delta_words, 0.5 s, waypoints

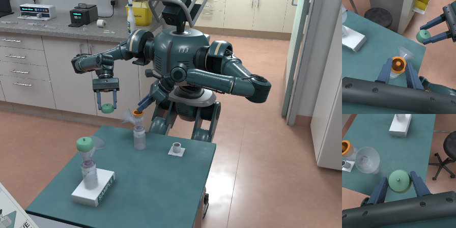R -272 644 1193, 10 74 -66, -99 0 -14, 53. L -119 596 1105, -72 70 2, 3 0 100, 31. Base. Camera 796, 0 50 87, 100 0 0

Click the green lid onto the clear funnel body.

R right 98 up 58 near 24 ccw 17 close 15 L right 98 up 39 near 29 cw 12 tipleft 1 open 63
